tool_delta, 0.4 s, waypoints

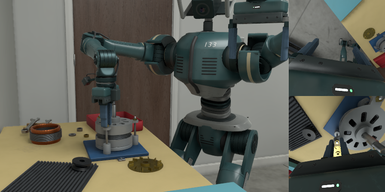R -125 261 1016, 0 100 -1, 33 1 95, 20. L 266 25 748, 0 100 0, -78 0 62, 110. Base. Camera 381, 0 17 99, 100 -1 0

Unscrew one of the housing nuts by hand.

R500500500500500512500 L500500500 B500500500
